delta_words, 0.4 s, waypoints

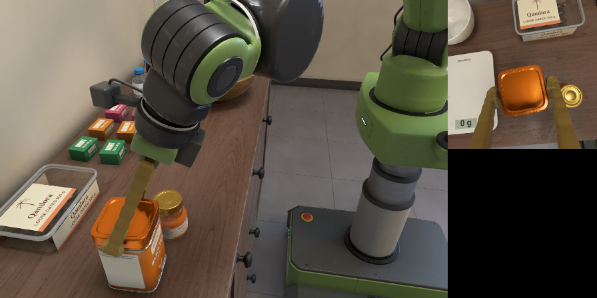R -132 343 328, -41 91 4, 11 0 99, 81. Camera 462, 0 57 82, 100 0 0

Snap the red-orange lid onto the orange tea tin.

R down 5 close 9
